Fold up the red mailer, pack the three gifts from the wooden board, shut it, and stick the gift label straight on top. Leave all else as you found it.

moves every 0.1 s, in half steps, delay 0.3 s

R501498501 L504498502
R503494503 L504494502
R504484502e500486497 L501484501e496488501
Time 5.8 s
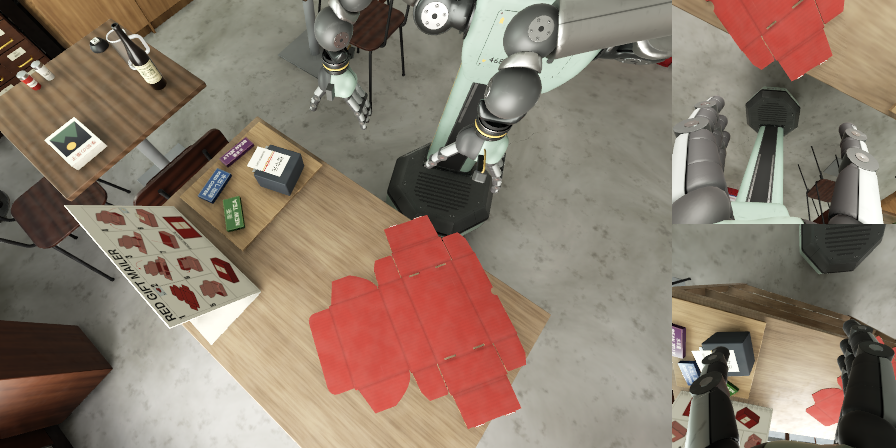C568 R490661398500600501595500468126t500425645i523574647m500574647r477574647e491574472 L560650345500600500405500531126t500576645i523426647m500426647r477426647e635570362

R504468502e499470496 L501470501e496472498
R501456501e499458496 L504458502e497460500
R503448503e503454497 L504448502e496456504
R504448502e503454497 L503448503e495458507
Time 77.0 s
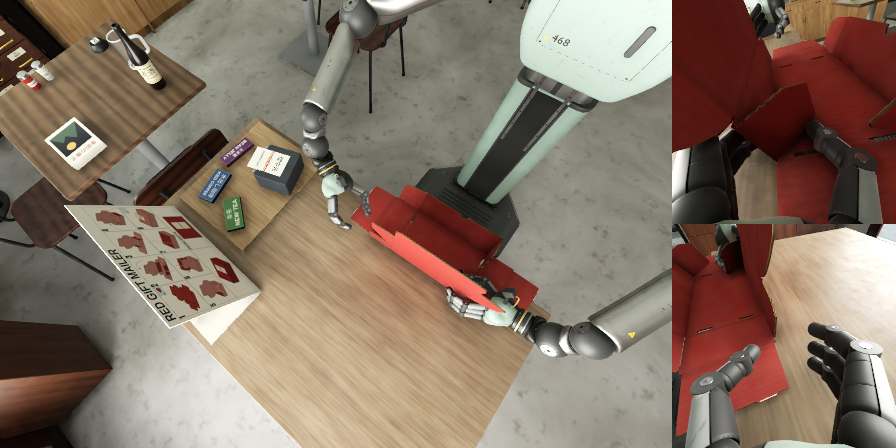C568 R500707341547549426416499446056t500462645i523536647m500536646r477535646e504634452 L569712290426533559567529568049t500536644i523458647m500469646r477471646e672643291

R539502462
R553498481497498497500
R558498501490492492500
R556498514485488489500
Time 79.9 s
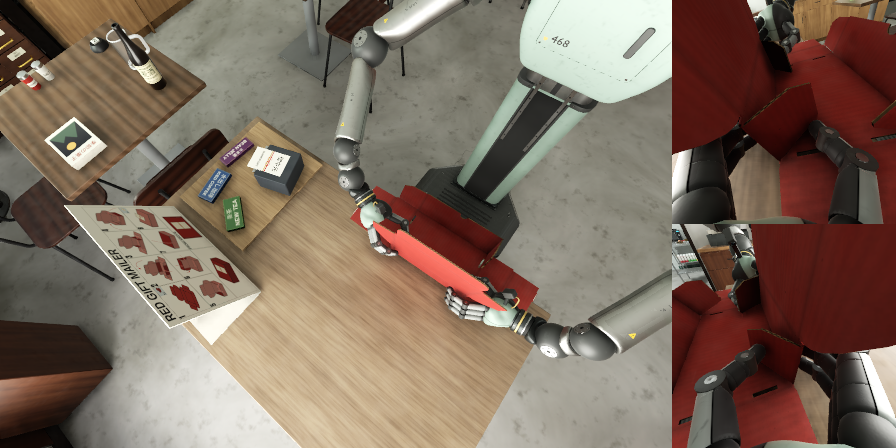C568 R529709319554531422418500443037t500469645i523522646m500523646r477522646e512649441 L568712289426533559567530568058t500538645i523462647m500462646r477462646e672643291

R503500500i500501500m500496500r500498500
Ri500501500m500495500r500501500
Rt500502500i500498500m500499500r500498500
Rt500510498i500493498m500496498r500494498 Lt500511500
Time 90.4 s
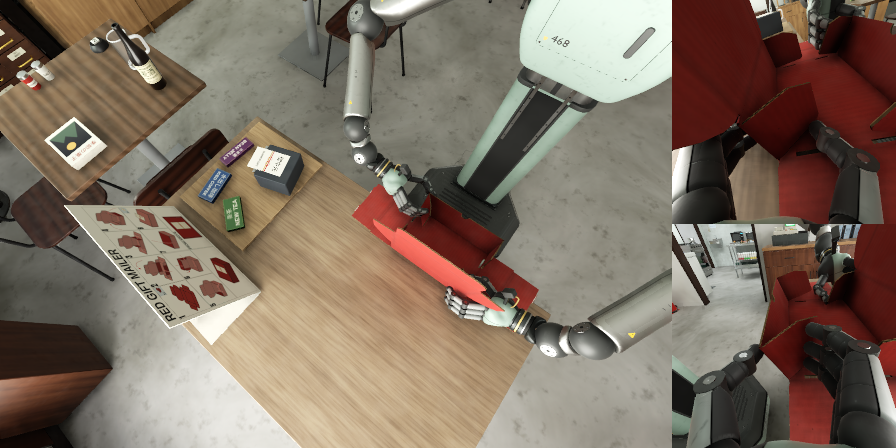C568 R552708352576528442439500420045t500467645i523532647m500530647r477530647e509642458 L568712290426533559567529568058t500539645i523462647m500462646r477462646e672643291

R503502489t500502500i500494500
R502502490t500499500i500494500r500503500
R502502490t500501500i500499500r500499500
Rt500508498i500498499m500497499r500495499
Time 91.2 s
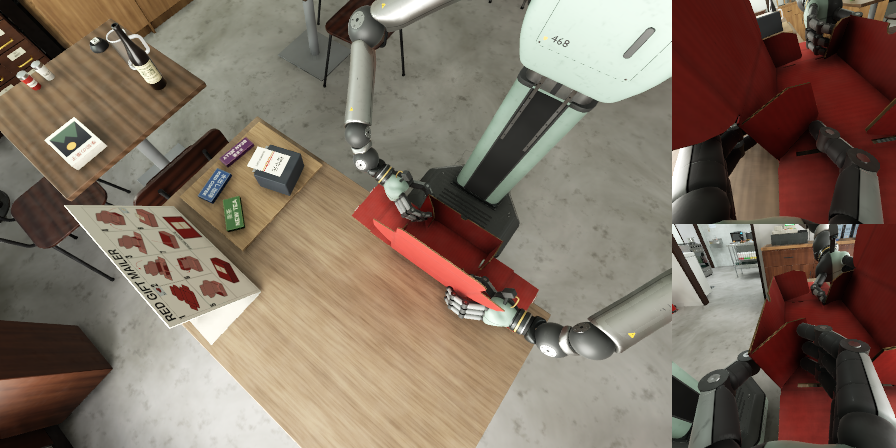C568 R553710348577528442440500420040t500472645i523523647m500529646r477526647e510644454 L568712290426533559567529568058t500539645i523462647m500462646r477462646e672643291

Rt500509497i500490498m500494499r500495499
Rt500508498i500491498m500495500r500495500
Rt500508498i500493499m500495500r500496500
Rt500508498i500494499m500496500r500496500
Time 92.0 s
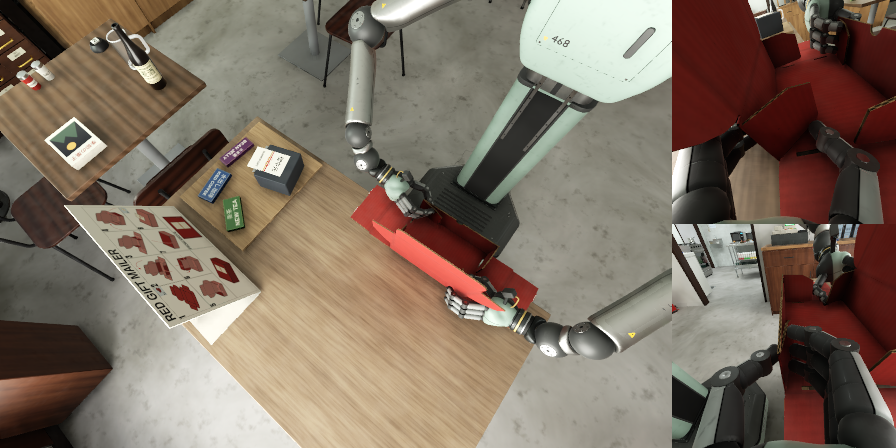C568 R553710348577528442440500420006t500490641i523512644m500513644r477511644e510644454 L568712290426532559567530568058t500539645i523462646m500462646r477462646e672644291

Rm500498500
Rt500511496m500497500
Ri500492497r500495498
Rt500507497i500495498m500498499r500497499
Rt500501500i500499500m500500499r500499500 Lt500509501
Rt500499500i500501500m500501500r500501500
R499500499m500501500
Rt500499499i500501500m500502500r500502500
Ri500501500m500502500
Rt500497499i500504500m500505500r500504500
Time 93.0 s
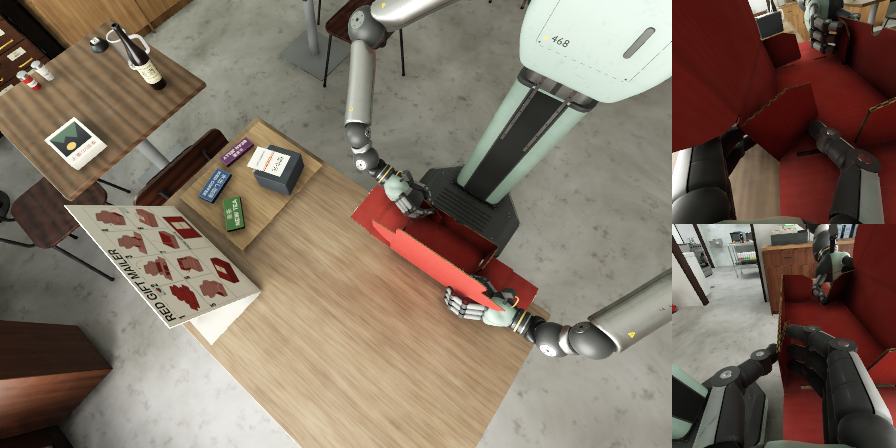C568 R553709348576528442440500420005t500488643i523512645m500511644r477510645e510644454 L568712290426532559567530568059t500539644i523462646m500462646r477462646e672644292

Rt500490500i500511500m500510501r500510501
Rt500484501i500517500m500514502r500514501 Lt500509501
Rt500479501i500519500m500516502r500516501 Lt500509502i500502501
Rt500479501i500512501m500514502r500516501
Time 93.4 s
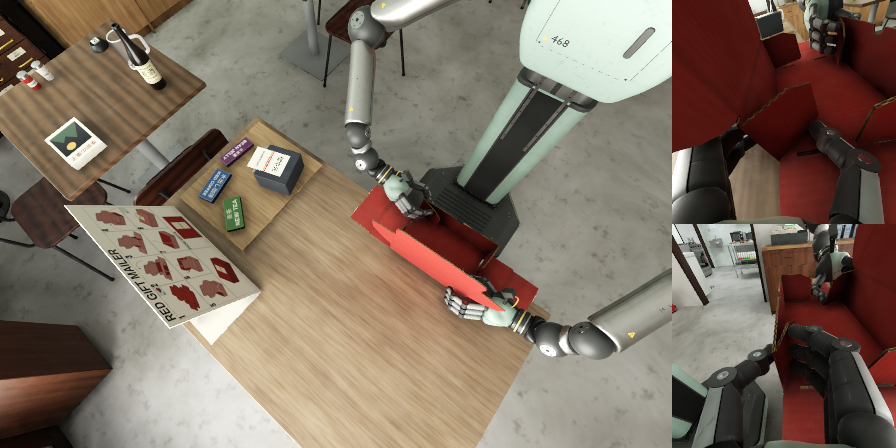C568 R553709348576528442440500420012t500485643i523515646m500514644r477513645e510644454 L568712290426532559567530568059t500539644i523462646m500462646r477462646e672644292

Rt500491501i500505501m500508501r500513501
Rt500498501r500510501 Li500502500
Rr500503500
R500500500t500502500r500498500
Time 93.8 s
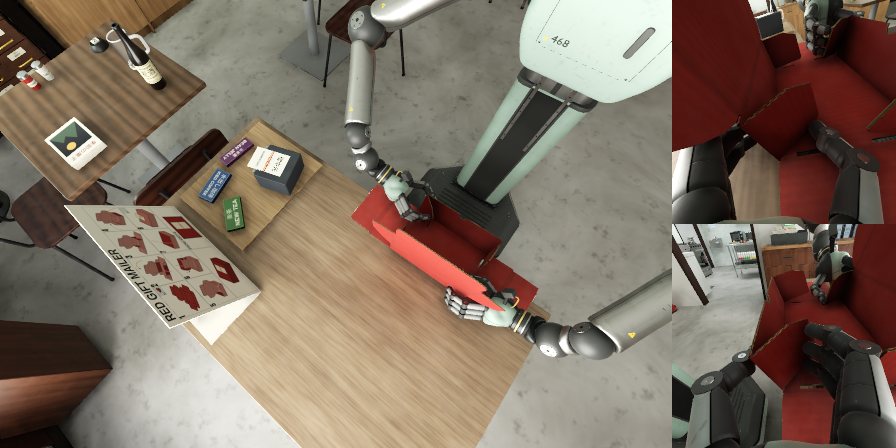C568 R553709348576528442440500420050t500464644i523533646m500531646r477531646e510644454 L568712290426532559567530568059t500539645i523462647m500462646r477462646e672644291

R497500503 Li500502499
R496498504t500501500r500497500
R493498507
R491498508
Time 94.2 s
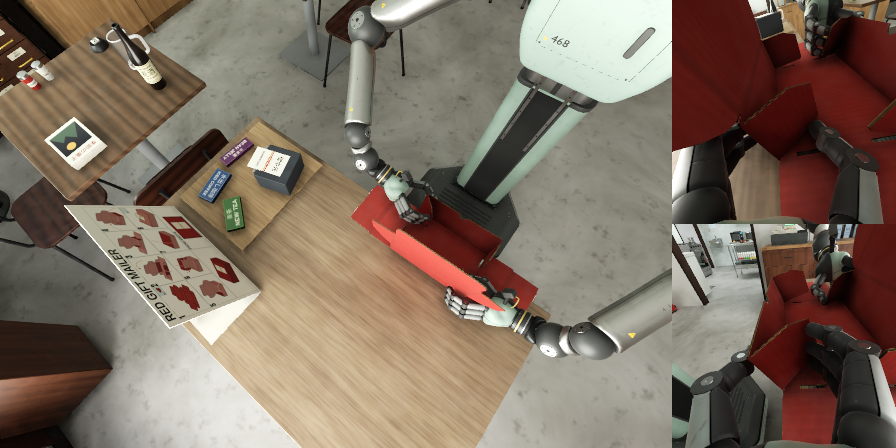C568 R553709348576528442440500420051t500464645i523533647m500533647r477535647e510644454 L568712290426532559567530568058t500539645i523462647m500462646r477462646e672644291

R488498511
R487498509 Lt500509500
R487500509
R487500509
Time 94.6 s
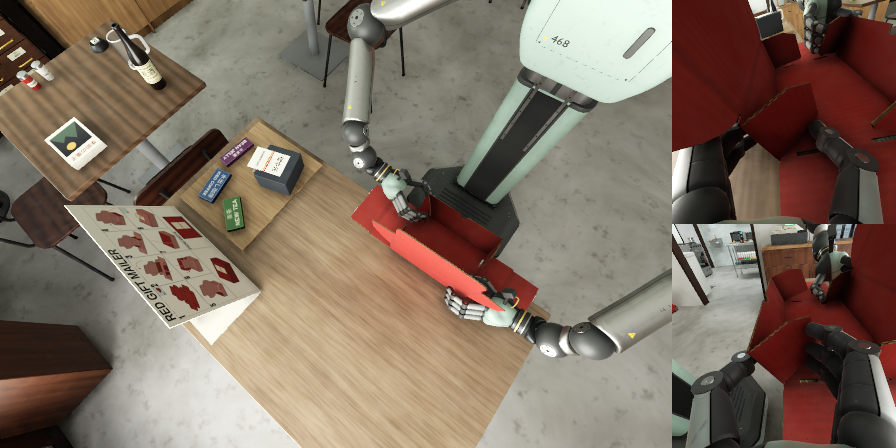C568 R551709349576528442439500420051t500465645i523533647m500533647r477534647e510643455 L568712290426532559567530568058t500539645i523462647m500462646r477462646e672643291

R487500512
R488500514
R491500517
R492500518
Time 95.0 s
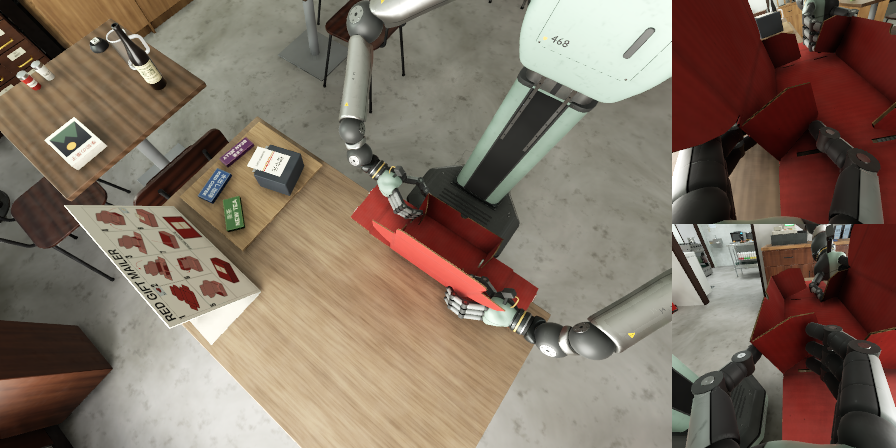C568 R548709352576528442439500420050t500465645i523533647m500533647r477533647e509642456 L568712290426532559567530568059t500539645i523462647m500462646r477462646e672643291

R491500517
R488500519499498501500
R480500523496498504500
R478500523491496508500
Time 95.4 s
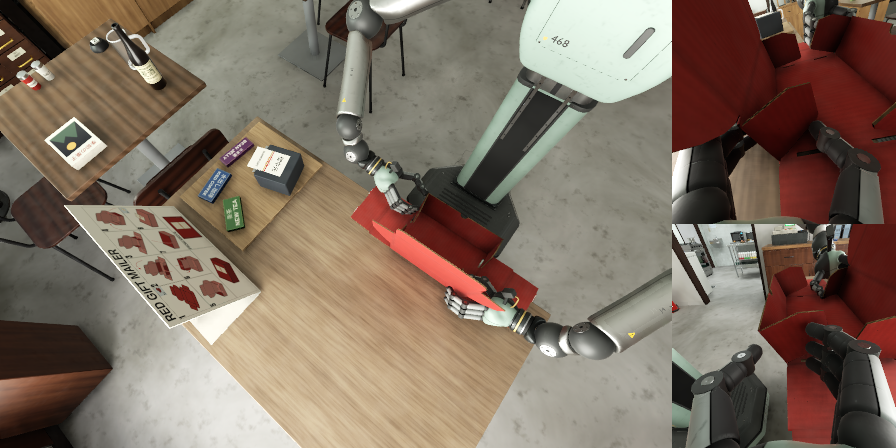C568 R545709355576528442439500420050t500465645i523533647m500533647r477533647e509641458 L568712290426532559567530568059t500539645i523462646m500462646r477462646e672644291

R482498522482492519500
R486496518475488528500
R491496514470484533500
R494496514467484535500
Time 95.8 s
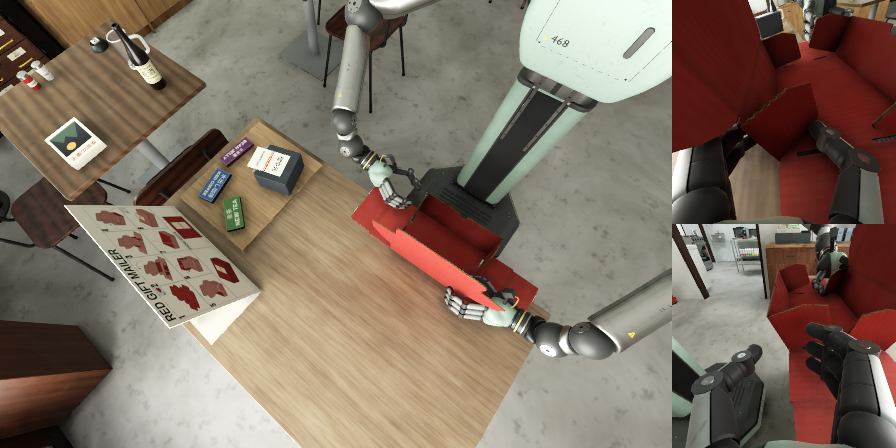C568 R541709361576529442442492419050t500465645i523533647m500533647r477533647e508638461 L568712290426532559567530568059t500539645i523462646m500462646r477462646e672644291

R496496514464484538500 Lt500509501i500501500
R496498514466484537500e492474512
R495496513466484537500
R495496513467486538500
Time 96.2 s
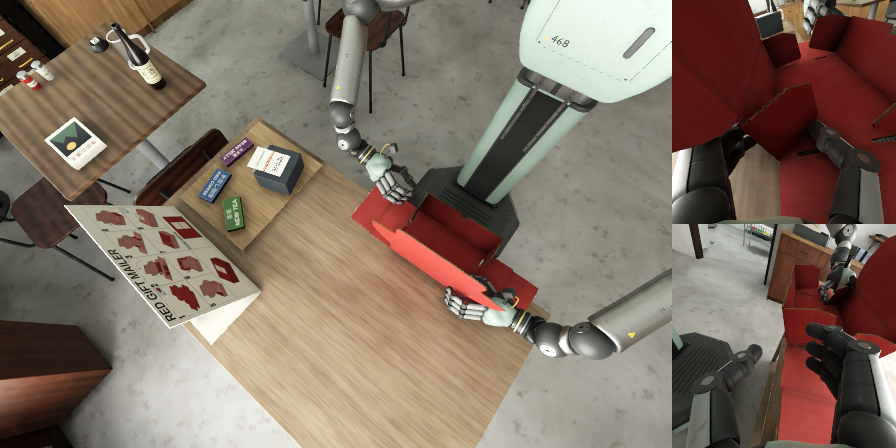C568 R539708364575535443458459419050t500465645i523533647m500533647r477533647e506633464 L568712290426532559567530568059t500539644i523462646m500462646r477462646e672644291

R496496514467484538500
R495496513466484537500
R495496513466484537500
R496496514466484537500
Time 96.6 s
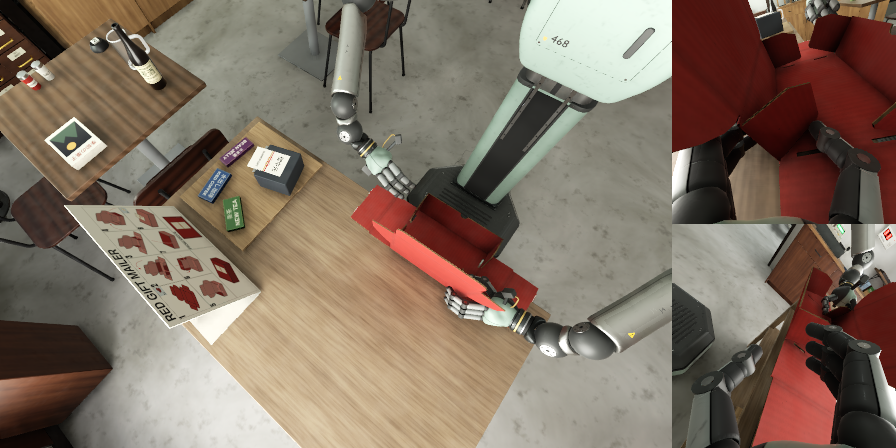C568 R538708367570541442483430430050t500465645i523533647m500533647r477533647e505628467 L568712290426532559567530568058t500539645i523462647m500462646r477462646e672644291

R496496514466484537500
R496498514466484537500
R495498513466486537500
R496496514466486537500
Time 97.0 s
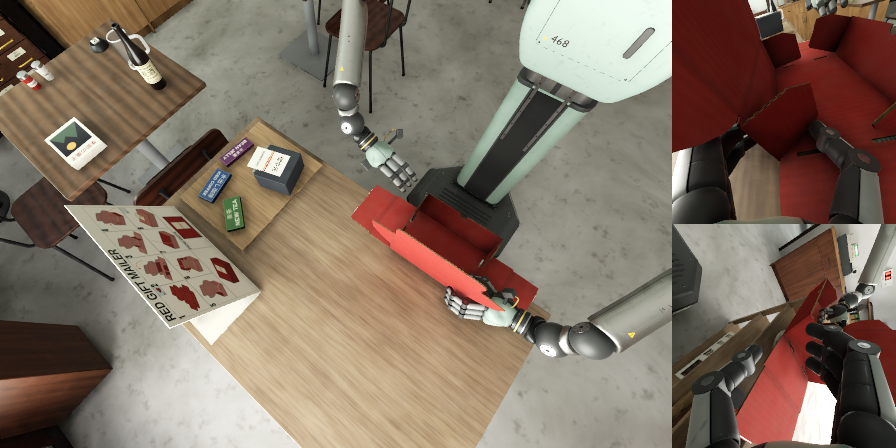C568 R537707370566545440514414451050t500465645i523533647m500533647r477533647e506624472 L568712290426532559567530568058t500539645i523462647m500462646r477462646e672644291

R496498514466484537500 Li500502500
R495502513469486534500
R488512511475488528500
R484524509481492520500
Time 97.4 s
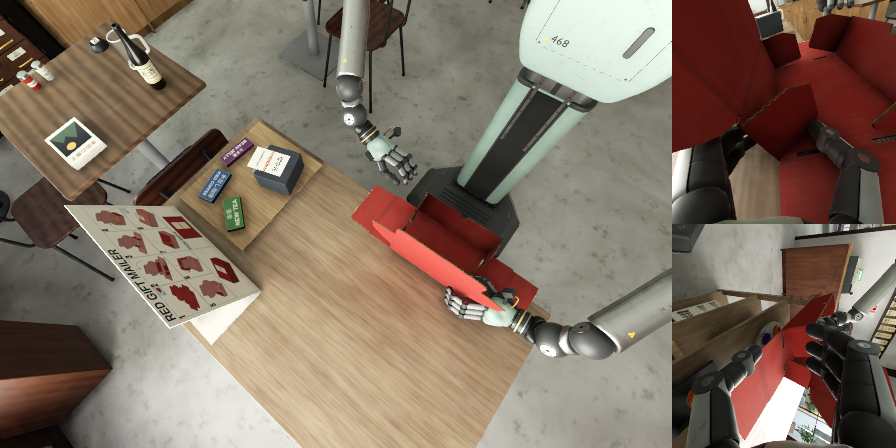C568 R535707373560546435543413478050t500465645i523533647m500533647r477533647e507620477 L568712290426532559567530568058t500539645i523462647m500462646r477462646e672644291

R477536505487496512500
R473538497494498505500
R469528487
R473512479499500501500
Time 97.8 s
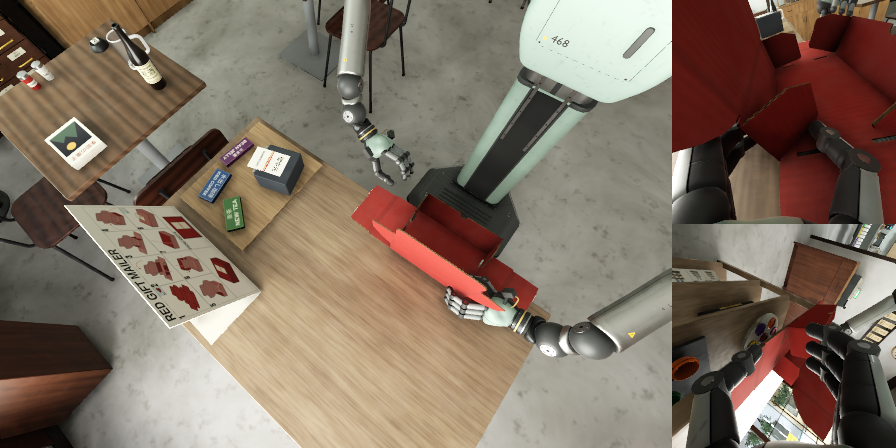C568 R532710376557546432561420497050t500465645i523533647m500533647r477533647e507620479 L568712290426532559567530568058t500539645i523462647m500462646r477462646e672644291

R476498473e491504476
R481480474 Lt500509502
R491458478503500500500
R502444482504500499500
